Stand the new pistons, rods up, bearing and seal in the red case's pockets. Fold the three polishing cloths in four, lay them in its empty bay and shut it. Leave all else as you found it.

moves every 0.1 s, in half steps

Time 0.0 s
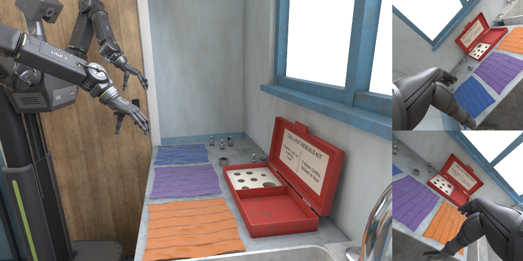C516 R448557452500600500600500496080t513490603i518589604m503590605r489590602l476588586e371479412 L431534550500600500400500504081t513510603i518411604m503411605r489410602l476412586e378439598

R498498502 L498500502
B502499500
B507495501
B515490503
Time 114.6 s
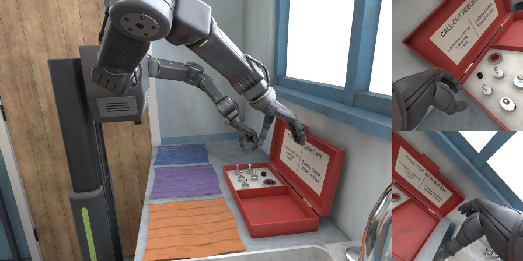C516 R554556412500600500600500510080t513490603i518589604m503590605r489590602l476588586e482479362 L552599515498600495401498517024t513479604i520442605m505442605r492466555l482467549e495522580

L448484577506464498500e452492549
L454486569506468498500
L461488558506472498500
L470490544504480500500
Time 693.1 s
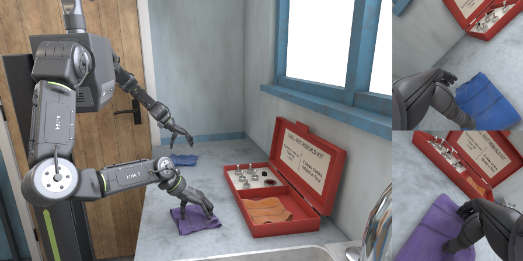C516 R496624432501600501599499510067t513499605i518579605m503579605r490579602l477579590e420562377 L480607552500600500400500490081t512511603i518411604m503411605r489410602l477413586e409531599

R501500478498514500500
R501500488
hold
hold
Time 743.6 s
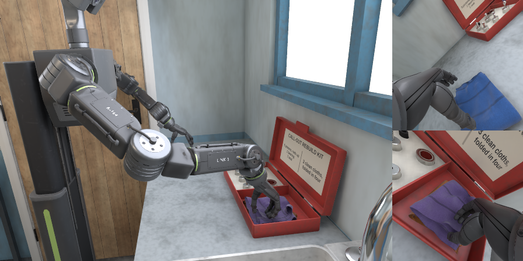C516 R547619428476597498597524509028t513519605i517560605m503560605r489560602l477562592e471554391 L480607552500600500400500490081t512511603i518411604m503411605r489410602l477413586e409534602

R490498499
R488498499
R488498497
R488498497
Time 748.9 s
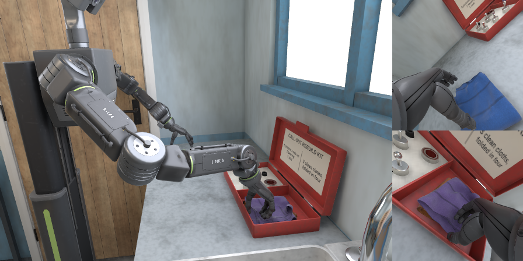C516 R543619427476597498597524509028t513519605i517560605m503560605r489560602l477562592e468554387 L480607552500600500400500490081t512511603i518411604m503411605r489410602l477413586e409534602

R504490500
R506488500
R506488500
R508490500
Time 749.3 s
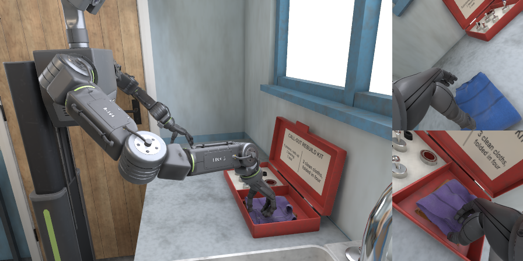C516 R544617428476597498597524509028t513519605i517560605m503560605r489560602l477562592e469554388 L480607552500600500400500490081t512511603i518411604m503411605r489410602l477413586e409534602

R510492501
R512494501
R514496501
R514500501
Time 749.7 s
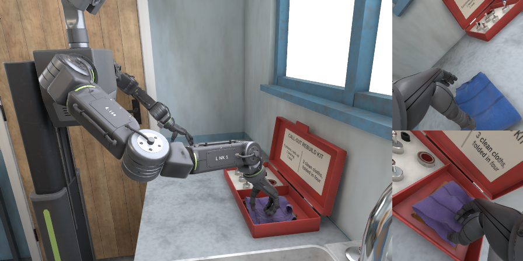C516 R547617428476597498597524509028t513519605i517560605m503560605r489560602l477562592e470553389 L480607552500600500400500490081t512511603i518411604m503411605r489410602l477413586e409534602

R512502501
R506506500
R502508500
R498510498
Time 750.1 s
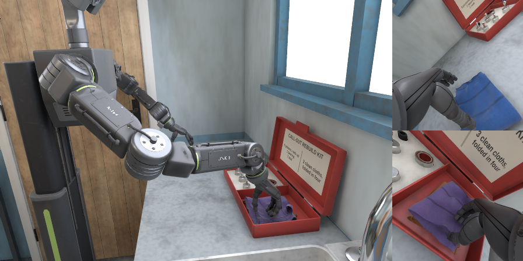C516 R548618428476597498597524509028t513519605i517560605m503560605r489560602l477562592e471553391 L480607552500600500400500490081t512511603i518411604m503411605r489410602l477413586e409534602

R498510498
R498510498
R496508500
R494504498
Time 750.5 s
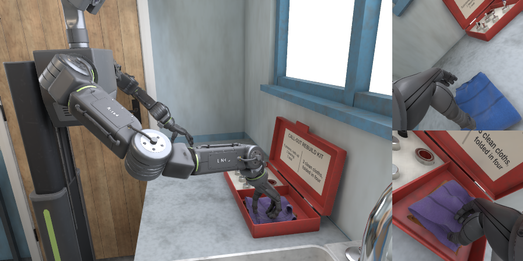C516 R548619428476597498597524509028t513519605i517560605m503560605r489560602l477562592e471554392 L480607552500600500400500490081t512511603i518411604m503411605r489410602l477413586e409534602

R492502498
R490500497
R490498499
R490498499
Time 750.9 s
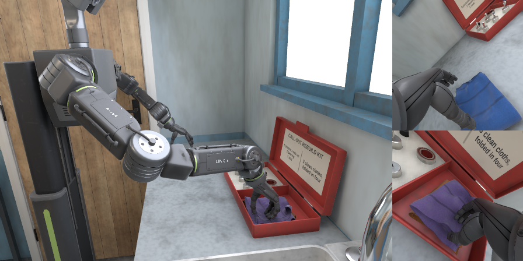C516 R547620428476597498597524509028t513519605i517560605m503560605r489560602l477562592e470554391 L480607552500600500400500490081t512511603i518411604m503411605r489410602l477413586e409534602

R490498499
R490500499
R490500499
R490500499
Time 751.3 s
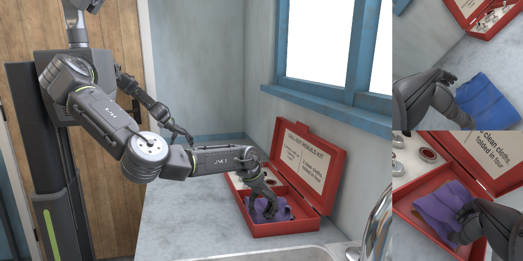C516 R545620428476597498597524509028t513519605i517560605m503560605r489560602l477562592e469554390 L480607552500600500400500490081t512511603i518411604m503411605r489410602l477413586e409534602

R490498497
R488498497
R490498499
R492500498
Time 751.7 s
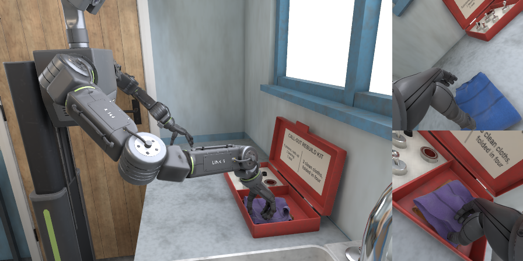C516 R544620427476597498597524509028t513519605i517560605m503560605r489560602l477562592e468555388 L480607552500600500400500490081t512511603i518411604m503411605r489410602l477413586e409534602

hold
hold
R498498500
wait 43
R500498500
R504498500
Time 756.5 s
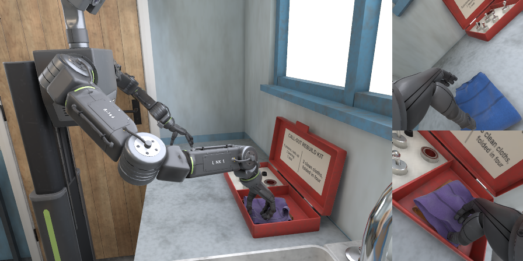C516 R544620428476597498597524509028t513519605i517560605m503560605r489560602l477562592e468555388 L480607552500600500400500490081t512511603i518411604m503411605r489410602l477413586e409534602

R506498500
R508500500
R508500500
R506498500
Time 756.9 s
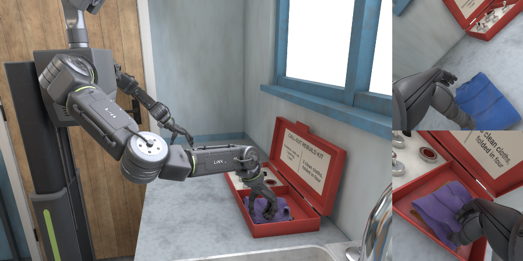C516 R545620428476597498597524509028t513519605i517560605m503560605r489560602l477562592e469555389 L480607552500600500400500490081t512511603i518411604m503411605r489410602l477413586e409534602

R506498500
R506498500
R506496500
R504494500e510490503
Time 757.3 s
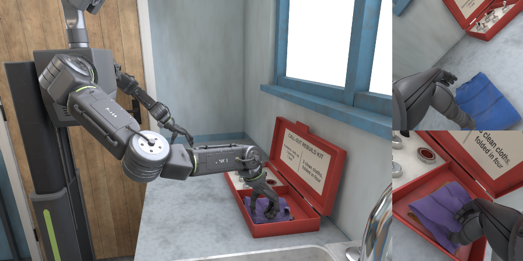C516 R547619428476597498597524509028t513519605i517560605m503560605r489560602l477562592e470554390 L480607552500600500400500490081t512511603i518411604m503411605r489410602l477413586e409534602

R502490500e508490502
R502488498
R500488500
R500488500
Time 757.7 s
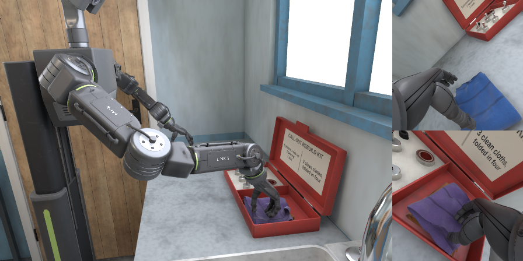C516 R547618428476597498597524509028t513519605i517560605m503560605r489560602l477562592e471553390 L480607552500600500400500490081t512511603i518411604m503411605r489410602l477413586e409534602

R502488500
R504488498
R508490498
R514494499
